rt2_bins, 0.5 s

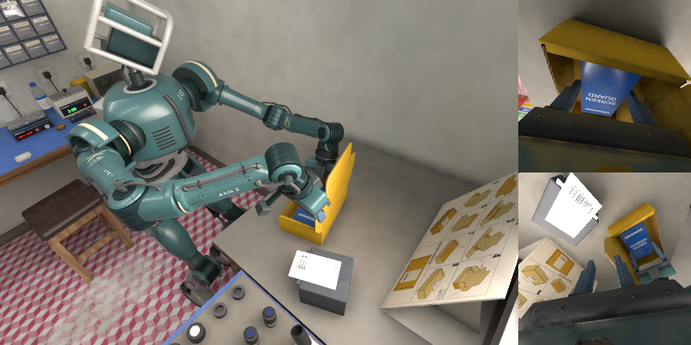R 625 -107 206, 16 34 -93, -91 42 0, 35. L 567 90 48, -1 -41 -91, 100 -4 0, 81. Base. Camera 784 -533 729, -44 62 -65, 87 48 -12

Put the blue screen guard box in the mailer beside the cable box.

0 128 128 128 128 128 128 174 128 128 126 128 128 128 32 128 128 128
